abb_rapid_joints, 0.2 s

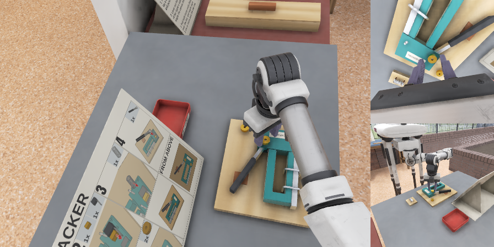R joints -57 100 76 116 75 98 158, 666 -18 71, 1 0 -100, 63 78 1, 36. Torso joints 534. Base. Camera 639 393 741, 28 -49 -83, -94 -33 -13
MoveAbsJ [-56.9,100.1,76.1,115.5,75.2,97.5,157.9], vmax, fine, tool0;
g_MoveTo 36.4;
Set_torso [533.8];
Set_base [0.0,0.0,0.0];

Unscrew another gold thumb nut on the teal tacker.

MoveAbsJ [-56.7,99.2,77.8,116.1,76.6,96.8,157.6], vmax, fine, tool0;
